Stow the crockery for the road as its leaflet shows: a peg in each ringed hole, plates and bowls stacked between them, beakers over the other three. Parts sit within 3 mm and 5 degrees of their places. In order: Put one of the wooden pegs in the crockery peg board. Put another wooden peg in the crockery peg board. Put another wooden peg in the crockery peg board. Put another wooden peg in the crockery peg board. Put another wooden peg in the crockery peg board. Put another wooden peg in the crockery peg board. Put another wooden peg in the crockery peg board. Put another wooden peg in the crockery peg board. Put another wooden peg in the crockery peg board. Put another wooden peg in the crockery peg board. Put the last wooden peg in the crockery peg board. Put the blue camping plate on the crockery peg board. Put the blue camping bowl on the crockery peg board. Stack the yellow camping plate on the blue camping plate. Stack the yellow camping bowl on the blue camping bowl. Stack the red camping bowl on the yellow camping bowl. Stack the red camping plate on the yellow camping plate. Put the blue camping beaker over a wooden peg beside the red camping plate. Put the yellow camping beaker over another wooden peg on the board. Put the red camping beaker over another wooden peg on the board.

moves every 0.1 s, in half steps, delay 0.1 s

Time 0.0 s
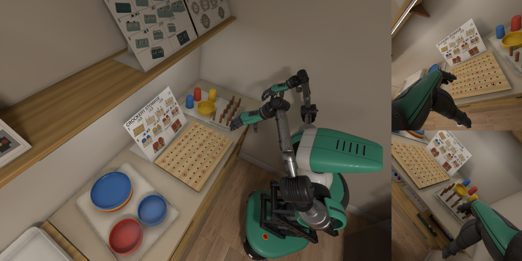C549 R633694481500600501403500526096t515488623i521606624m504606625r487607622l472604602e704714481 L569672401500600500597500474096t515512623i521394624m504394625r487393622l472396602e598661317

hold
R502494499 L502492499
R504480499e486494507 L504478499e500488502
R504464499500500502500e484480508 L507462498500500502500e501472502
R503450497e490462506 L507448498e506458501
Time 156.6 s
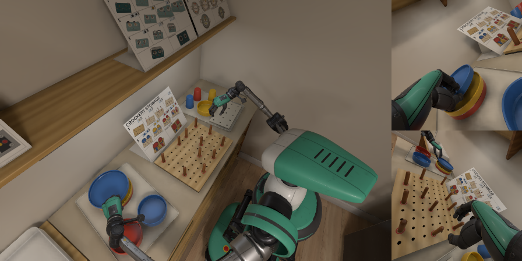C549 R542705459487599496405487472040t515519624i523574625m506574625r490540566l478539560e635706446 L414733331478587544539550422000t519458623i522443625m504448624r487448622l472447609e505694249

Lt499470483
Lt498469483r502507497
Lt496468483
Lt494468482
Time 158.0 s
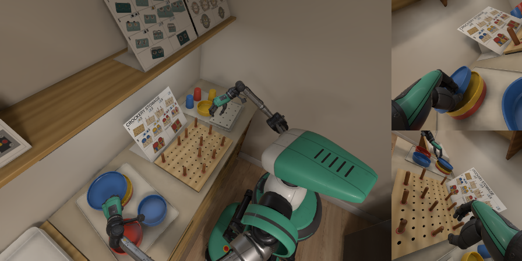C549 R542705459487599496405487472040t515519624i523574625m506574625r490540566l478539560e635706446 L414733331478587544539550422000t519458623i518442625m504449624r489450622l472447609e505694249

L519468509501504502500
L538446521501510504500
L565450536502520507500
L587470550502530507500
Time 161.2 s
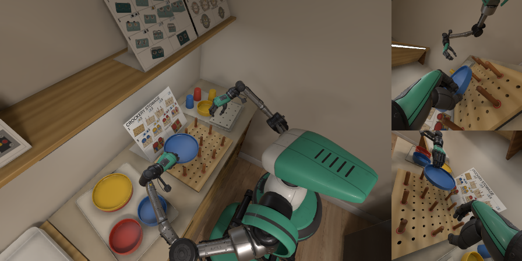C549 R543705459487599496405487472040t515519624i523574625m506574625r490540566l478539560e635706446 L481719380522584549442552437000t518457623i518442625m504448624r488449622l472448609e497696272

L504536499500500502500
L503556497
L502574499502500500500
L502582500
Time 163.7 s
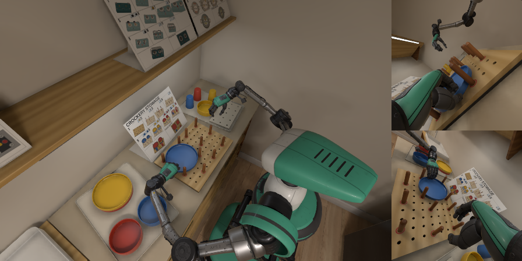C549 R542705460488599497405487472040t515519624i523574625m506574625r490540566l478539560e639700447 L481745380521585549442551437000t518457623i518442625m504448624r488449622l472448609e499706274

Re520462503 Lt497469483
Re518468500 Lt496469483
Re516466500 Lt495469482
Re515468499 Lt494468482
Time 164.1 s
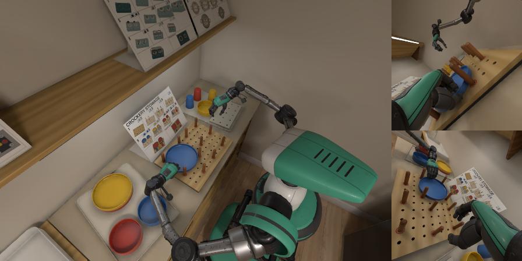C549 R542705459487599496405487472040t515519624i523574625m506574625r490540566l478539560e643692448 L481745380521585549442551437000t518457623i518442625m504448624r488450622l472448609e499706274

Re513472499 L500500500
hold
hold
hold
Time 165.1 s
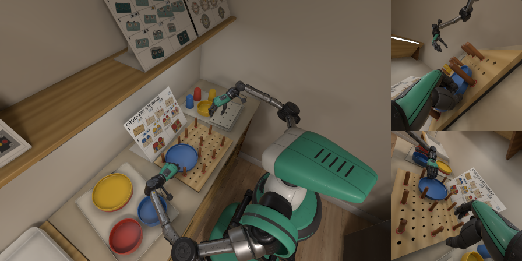C549 R542705459487599496405487472068t515505626i523591627m506586627r490538585l480536571e646687448 L481745380521585549442551437000t518457623i518442625m504448624r488450622l472448609e499706274

Ri499506498r499552512l493560512
Rt500497499r501519499l496535496
Rm500501500r501507499l500513494
hold
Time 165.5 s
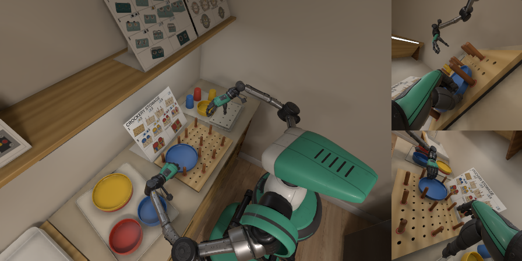C549 R542705459487599496405487472096t515488623i521605625m504606625r487603622l471599605e646687448 L481745380521585549442551437000t518457623i518442625m504448624r488450622l472448609e499706274

R496500491t500508501i500496501m500496500r500498499l501500500 L500502500500500500500t500479491i501515494m500506497r500503498
R480500464500498502500t500514501i500490501m500490500r500490499l501494503 L500500500t500495498i500504499m500501499r500501500
R464504434499498504500t500516501i500488501m500488500r500489500l500493504 Lt500501500i500499500m500499500r500499500l500499500
R455510415499498506500t500513500m500488500r500488500 L500498500500500498500t499502500i500499500m500499500r500499500l500498500
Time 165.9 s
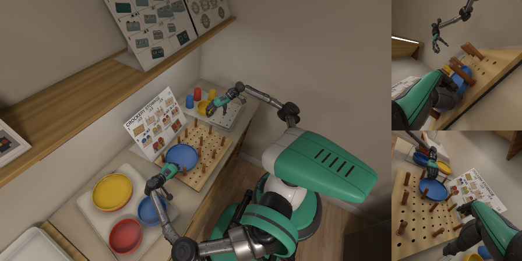C549 R541705456487599496405486471091t515495624i521600626m504602625r488601622l472601604e645687448 L481745380520585549442550436000t519458623i518441625m504448624r488449622l472448609e499706274

R452516408497496505500t500513500i500492499m500488500r500488500l500494503 Lt499502500i500499500m500498500r500498500l500497500
R451518406497496505500t500514500i500490499m500488500r500489500l501491503 Lt499503500i500499500m500498500r500497500l500497500
R451520406497496505500t500514500i500490500m500488500r500488500l501489502e468506505 L500488498t498509501i501494500m500491500r501492499l500493500
R451518404498496508500t500512500i500488500m500488500r500488500l500490501 L496454493500498500500t497517501i501486499m500486500r500488499l500484500
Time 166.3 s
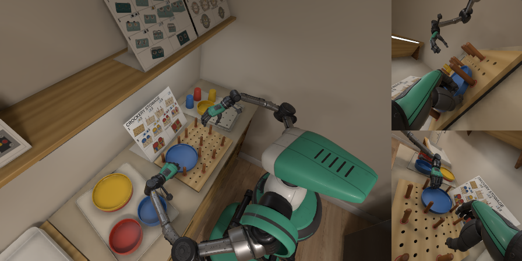C549 R531708438483598494406482469060t515512624i521587625m504586625r488586622l472592608e640689449 L481745380521585549442551436003t519460623i517439626m504445625r488447622l472445609e499706274

R451518404498496508500i500488500m500488500r500488500l500488500 L485428478500492500500t497516501i502489500m500487501r500485500
R451518404498496508500t500501500i500489500m500495500r500495500l500488500 L466434446499480498500t498509500i502495500r499490500l500490500
R451518406497498505500t500501500i500495500m500495500r500496500l500495500 L451456420497472495500i502502500r499494500l500496500
R451518404497498505500i500499500m500499500l500496500 L444464408495468495500
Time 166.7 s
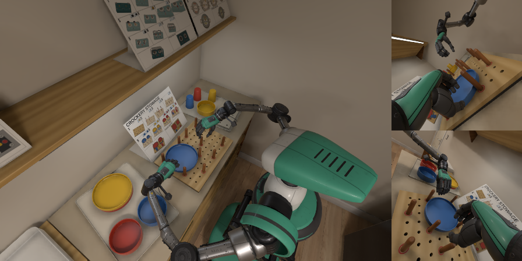C549 R520712418479597492408477467035t515523624i521573625m504573625r488573622l473577609e630691449 L478734375518585549447551432032t516476624i519427625m504431625r488432622l472429609e499701267

R451520404498496508500t500498500i500499500r500499500l500499500 L442466408495466495500
R451518406498496508500t500502500i500498500m500499500r500499500l500498500e432512490 L441466410495466497500
R451518406499496506500t501509498i500494499m500497499l500499500e428510485 L443468410495466497500
R450518408499496506500t500501500i500499500m500499500l500499500e429514481 L443466410495466495500
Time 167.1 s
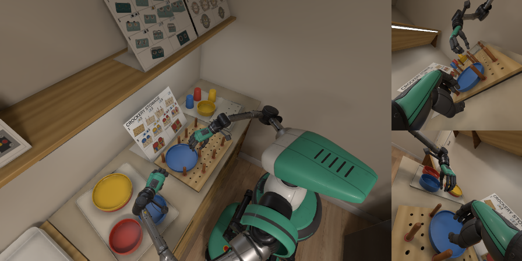C549 R509716397475596489410473465034t515522624i521570625m504571625r488571622l473574609e616694448 L466727355509586550467550420031t515477624i521430625m504431626r487430622l472428610e504696250

R451518406498496508500t500499500i500501500e426518474 L444466408495468495500
R453520406498498508500e425520468 L441468410495468497500
R451520406498498508500e425520461 L441466410495466497500
R450518408498496508500 L443464410495466495500
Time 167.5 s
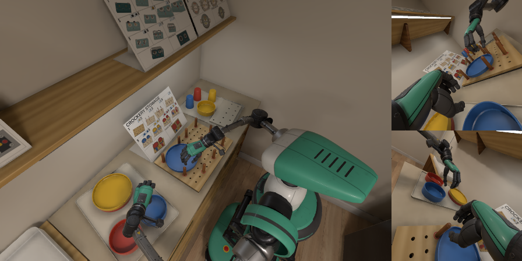C549 R499720377471595487412469464030t515524624i521569625m504570625r488571622l473573609e600698442 L453720336500588548489547413031t515477624i521430625m504431626r487430622l472428610e511690239

R450520408499496506500 L443466410495466495500
R450518408499498506500 L443466410495466497500
R450520408498498508500 L443468410495466497500
R450520408498496508500 L443466410495466497500
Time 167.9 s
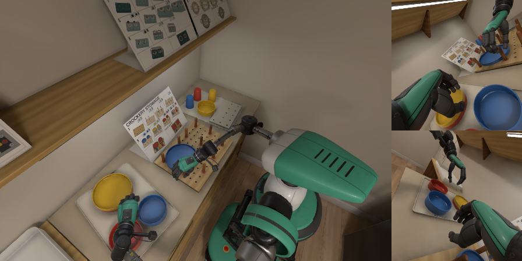C549 R488724357468594485415465462031t515524624i521570625m504570625r488571622l473573609e585702431 L441713317491590544513544411031t515477624i521430625m504431626r487430622l472428610e517686232

R450520408496496507500e442514433 L441466410495466497500
R450522408496498507500 L441466412495468497500
R456530419498498508500 L446470417495468497500
R470546445 L455484430495474497500
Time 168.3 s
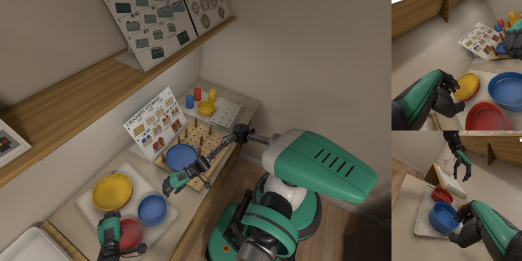C549 R477728337464592482417460460031t515524624i521570625m504570625r488571622l473573609e572705417 L428706298484591537535541416031t515477624i521430625m504431626r487430622l472428610e519684230

R485552476 L469498449496480499500
R495534495 L485502476
hold
hold
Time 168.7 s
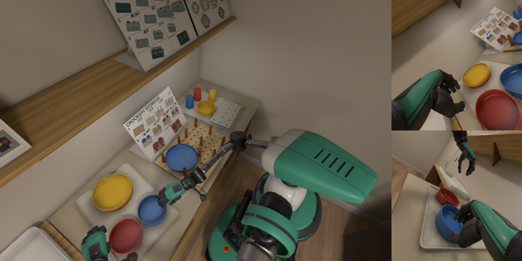C549 R473737329463591482418458460031t515524624i521570625m504570625r488571622l473573609e569710409 L421705286481592533548538421031t515477624i521430625m504431626r487430622l472428610e519684230

R500500502
R498504501t500503500i500496500m500496500r499496500l500496500
R497516503t500504500i500495500m500495500r499495500l500495500
R497530503m500495500r500495500l500495500 L500498500
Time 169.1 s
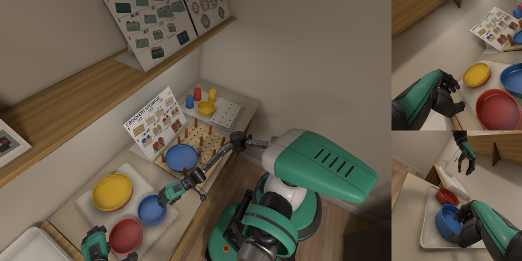C549 R473737330462591482418458460030t515524624i521569625m504570625r488570622l473572609e570711409 L421705286480592533548538421031t515477624i521430625m504431626r487430622l472428610e519684230

R497536503t500503500i500495500m500495500r500495500l500495500
R500534500t500503500i500495500m500495500r500495500l500495500
R500522500t500503500i500495500m500495500r500495500l500495500
R500512500t500504500i500495500m500495500r500495500l500495500
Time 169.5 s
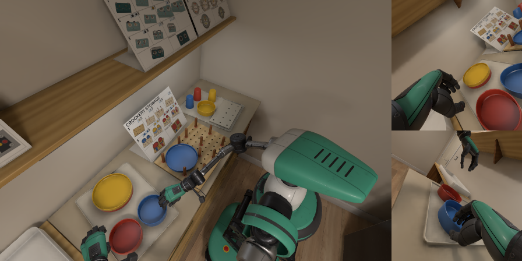C549 R472744330462591482418458460019t515529624i521562625m504563625r487563622l472565609e571714408 L421705286480592533548538421031t515477624i521430625m504431626r487430622l472428610e519684230

Ri501500500m500495500r500495500l500495500
Rt500504500i500501500m500495500r500495500l500495500
Rt500504500m500495500r500494500l501500500
Rt499504500i500501500m500495500r500494500l500501500
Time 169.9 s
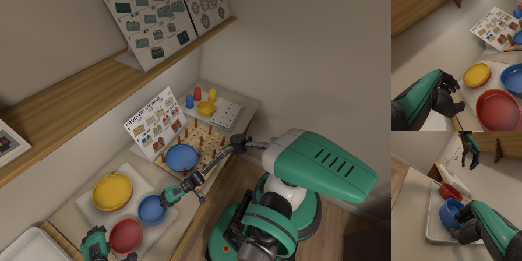C549 R472746330462591482418458460011t515533624i521560626m504557625r487557622l472560609e571715408 L421705286480592533548538421031t515477624i521430625m504431626r487430622l472428610e519684230

Rt499504500m500495500
R500498500t500504500r500500499
R500490500t500501500i500498500m500499500r500498499l500499500
R502482500t502516494i499491497m500496497r501496499e497486505
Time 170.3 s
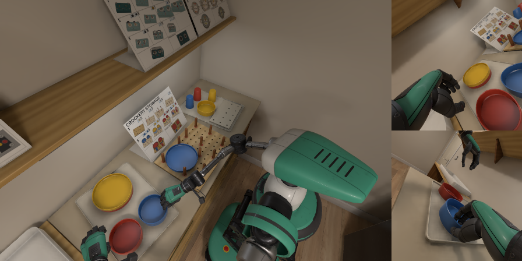C549 R472746330462591482418458460005t515536624i521561626m504552626r487553622l472561609e571715408 L421705286480592533548538421031t515477624i521430625m504431626r487430622l472428610e519684230

R502470500t504529486i499484494m501492495r501496498l501498499
R502466500t505535480i499481491m501489493r501494497l500497499
R500476500t504533482r501494497
R500490500t502531483i500481492m501488494r501495498l500499500
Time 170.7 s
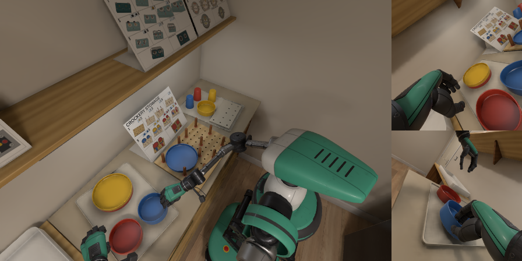C549 R473741330463591482418458460000t517541623i520558625m504551625r488552621l473558609e570712409 L421705286480592533548538421031t515477624i521430625m504431626r487430622l472428610e519684230

R500496500500500502500i500481492
hold
Rt500531483i497483492
Rt502530484
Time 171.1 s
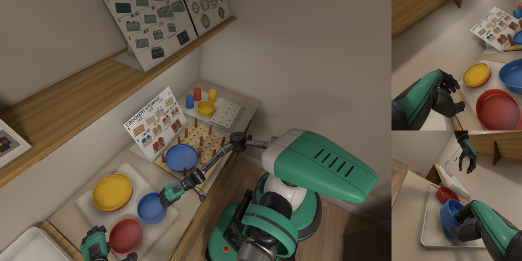C549 R472740330462591482419458460000t518541623i521557625m506551625r488551621l473557609e570711409 L421705286480592533548538421031t515477624i521430625m504431626r487430622l472428610e519684230

Rt501530484
Rt500530483
Rt499530483
Rt498530483
Rt497530483m499489493
hold
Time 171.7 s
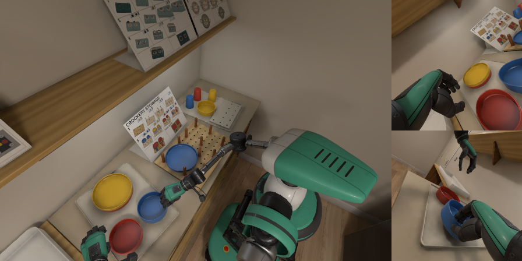C549 R472740330462591482419458460000t518542623i521557625m506550625r488550621l473557609e570711409 L421705286480592533548538421031t515477624i521430625m504431626r487430622l472428610e519684230

hold
Rt500530484
hold
Rt499530483
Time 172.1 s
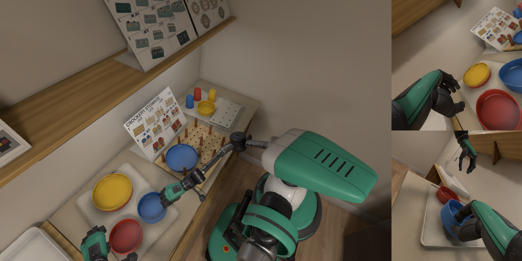C549 R472740330462591482419458460000t518541623i521557625m508551625r488550621l473557609e570711409 L421705286480592533548538421031t515477624i521430625m504431626r487430622l472428610e519684230

Rt497530483
hold
R501486502t496530483 L500504510
R507452512 L493522537502502500500
R511416523 L488540567505504503500
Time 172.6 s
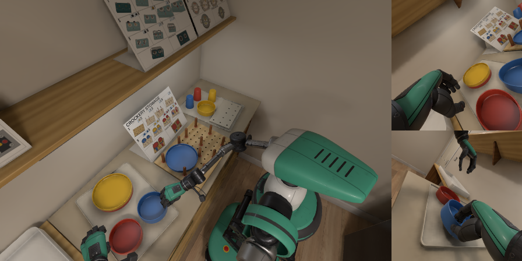C549 R473739330462591481418458460000t518541623i521557625m508551625r488550621l473557609e570711409 L421705287480592533548538421031t515477624i521430625m504431626r487430622l472428610e519684230

R515398532e502448535 L486556585507504504500
R521400542500502500500e509448541 L486564591507504504500
R531416561500510500500e523460549 L486568591507506504500e468520538
R541438578500518500500 L484566591507506506500
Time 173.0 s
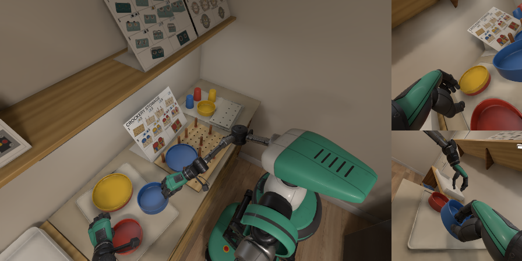C549 R475720337462591482418458461000t518541623i521557625m508551625r488550621l473557609e571702416 L418716303480591537545542421031t515477624i521430625m504431626r487430622l472428610e514688235

R548468592502524500500 L484564591507504506500
R550490599502528500500 L488568585507504506500
R549502602502530499500 L489562569507504506500
R549502602502532499500e564502552 L491552547
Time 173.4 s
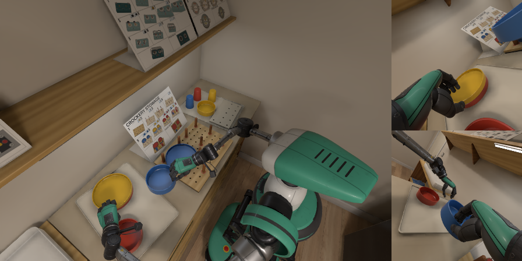C549 R485712355459590489413457474000t518541623i521557625m508551625r488550621l473557609e580700428 L414730322479588543540548422031t515477624i521430625m504431626r487430622l472428610e507694245

R552504601502532500500e566498549 L496528524
R552504601502532500500 L501508506
R552504601502530499500
R551502603504530499500
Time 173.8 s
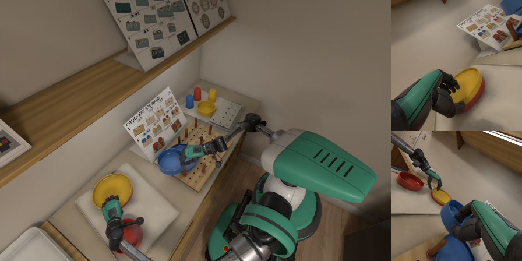C549 R495713377458591499410458494000t518541623i521557625m508551625r488550621l473557609e594701439 L413737329478587545539550422031t515477624i521430625m504431626r487430622l472428610e505698250

R549504602504532499500
R549504602502532500500e574490526
R549506602502532500500e575488522
R549502602502532500500e574488518
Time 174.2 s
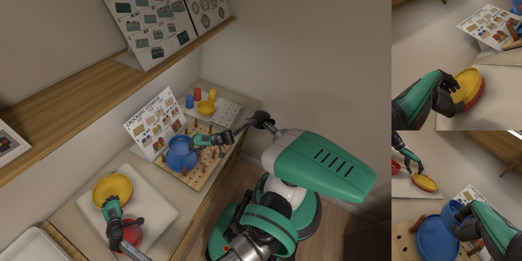C549 R505713398459591510410458513000t518541623i521557625m508551625r488550621l473557609e610700445 L413737329478587545539550422031t515477624i521430625m504431626r487430622l472428610e505698250

R550504600502532499500e569490512
R550504600502532499500e568488508
R550504600504530499500e568484506
R546502598504530501500
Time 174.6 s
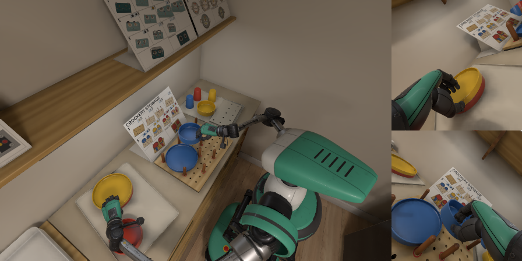C549 R516714420462591520416458533000t518541623i521557625m508551625r488550621l473557609e625698448 L413737329478587544539550422031t515477624i521430625m504431626r487430622l472428610e505698250

R541506584502526500500
R530506563502520500500
R517504533
hold
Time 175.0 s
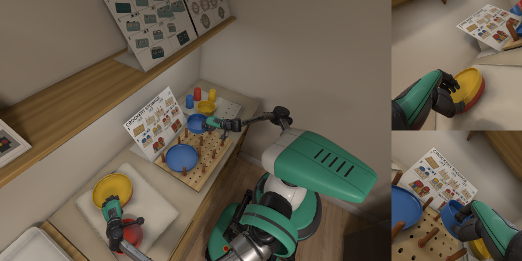C549 R524715438466590527423457547000t518541623i521557625m508551625r488550621l473557609e637696448 L413737329478587544539550422031t515477624i521430625m504431626r487430622l472428610e505698250

hold
hold
hold
R505500503502492500500
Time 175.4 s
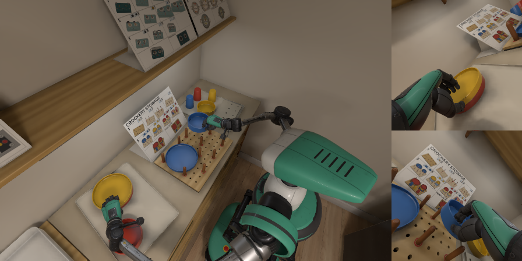C549 R525716439467590528423457548000t518541623i521557625m508551625r488550621l473557609e637695448 L413737329478587544539550422031t515477624i521430625m504431626r487430622l472428610e505698250

R511502505502482500500
R515504506500476500500
R515504506500478500500
R509506504500486502500
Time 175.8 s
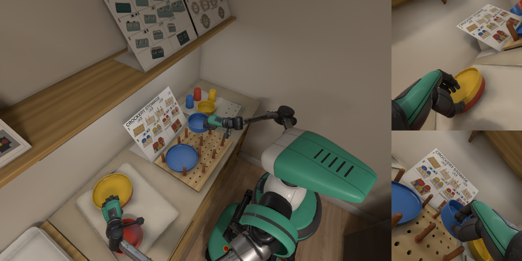C549 R527717440465590525419457539000t518541623i521557625m508551625r488550621l473557609e643694448 L413737329478587544539550422031t515477624i521430625m504431626r487430622l472428610e505698250

R504514501
R500534500500498500500
R500552500
R500570500
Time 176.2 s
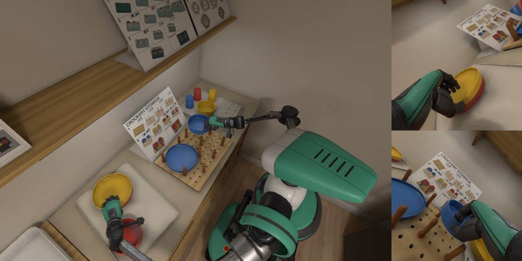C549 R528720441463590522416457534000t518541623i521557625m508551625r488550621l473557609e647693447 L413737329478587544539550422031t515477624i521430625m504431626r487430622l472428610e505698250

R500580500
R500574500
R500560498
R500538498
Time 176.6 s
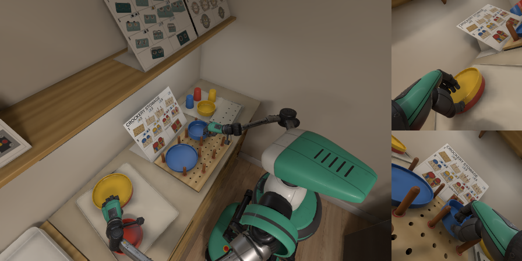C549 R527736441463590522416457534000t518541623i521557625m508551625r488550621l473557609e647698446 L413737329478587544539550422031t515477624i521430625m504431626r487430622l472428610e505698250

R502518500
R502504500
hold
hold
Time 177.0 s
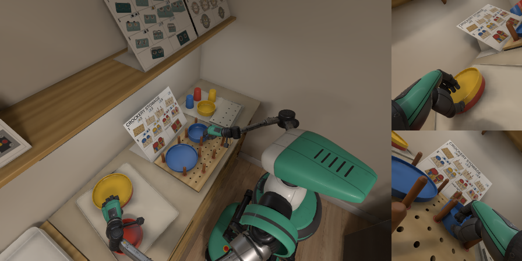C549 R527742441463590522416457534000t518541623i521557625m508551625r488550621l473557609e647700446 L413737329478587544539550422031t515477624i521430625m504431626r487430622l472428610e505698250

L503510505t500497500i500502500m500504499r500503500l500503500
L508522508t500495500i500504500m500506499r500505500l500505500
L506528508r500505500
L503528503t500496500i500504500m500505500r500505500l500505500
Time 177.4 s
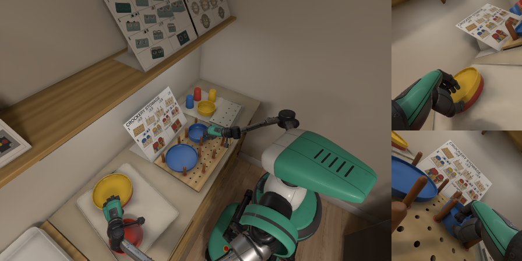C549 R528742441463590522416457534000t518541623i521557625m508551625r488550621l473557609e647700446 L414739330478587544539550422027t515474624i521432625m504434625r487432622l472430610e505699250

L502522500t500497500i500504500m500504500r500505500l500506500
L502516500500502500500t500497500i500504500m500504500r500505500l500506500
Lt500497500i500504500m500504500r500505500l500506500
Lt500497500i500504500m500504500r500505500l500506500
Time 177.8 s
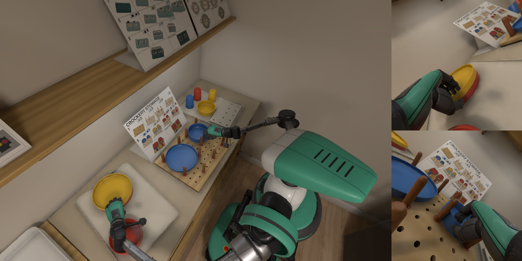C549 R528742441463590522416457534000t518541623i521557625m508551625r488550621l473557609e647700446 L414744330478587545538550422017t515470624i521437625m504439625r487438622l472437610e505701251

Lt500496500i500504500m500504500r500505500l500506500
Lt500496500i500504500m500504500r500505500l500506500
Lt500496500i500505500m500504500r500505500
Lt500496500i500503500m500504500r500505500
